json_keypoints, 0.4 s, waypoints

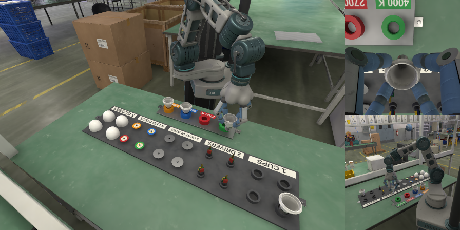R 449 -19 123, 1 0 -100, 97 23 1, 51, tips 0 -35 157, 34 0 157, 0 35 157, -36 0 157. Base. Camera 926 -265 575, -75 3 -66, 7 100 -3
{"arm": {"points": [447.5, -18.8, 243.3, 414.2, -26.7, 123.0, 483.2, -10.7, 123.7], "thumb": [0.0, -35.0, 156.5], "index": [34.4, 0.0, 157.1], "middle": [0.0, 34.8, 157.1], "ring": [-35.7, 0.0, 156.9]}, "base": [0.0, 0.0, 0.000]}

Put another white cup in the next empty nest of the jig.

{"arm": {"points": [360.2, -70.1, 234.6, 332.9, -76.5, 114.6, 387.6, -63.8, 114.6], "thumb": [0.0, -26.4, 154.0], "index": [20.6, 0.0, 152.5], "middle": [0.0, 21.0, 152.4], "ring": [-21.8, 0.0, 152.2]}}
